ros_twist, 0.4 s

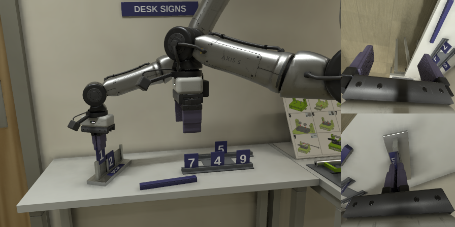R 521 -218 124, 0 -1 -100, 91 -41 0, 3. L 277 59 260, 0 0 -100, 0 -100 0, 94. Base. Camera 388 650 413, -12 -97 -22, -99 13 -3

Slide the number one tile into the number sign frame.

right_twist: {linear: {x: -0.001, y: -0.003, z: -0.076}, angular: {x: 0.00, y: 0.00, z: 0.00}}
right_gripper: {position: 0.000}
left_twist: {linear: {x: 0.000, y: 0.000, z: 0.000}, angular: {x: 0.00, y: 0.00, z: 0.00}}
left_gripper: {position: 0.094}
cmd_vel: {linear: {x: 0.000, y: 0.000}, angular: {z: 0.000}}
